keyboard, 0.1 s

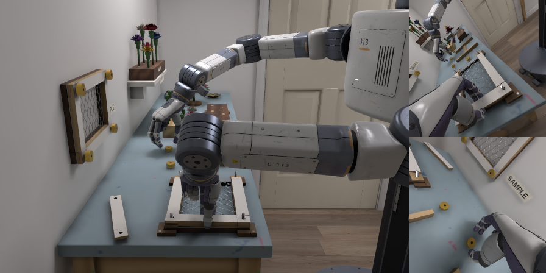R -122 363 1030, 0 100 0, -87 0 -49, 42, tips 15 18 124, 24 75 126, 7 76 126, -10 40 66, -22 39 60. L 4 368 593, -2 100 0, 0 0 -100, 21, tips 15 -28 124, 24 -64 125, 6 -64 125, -10 -43 56, -22 -42 51. Base. Camera 399, 0 32 95, 100 0 0

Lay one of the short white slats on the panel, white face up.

L> d1 s1 x15 thumb 0 3 2 index -1 -2 1 middle 1 -2 1
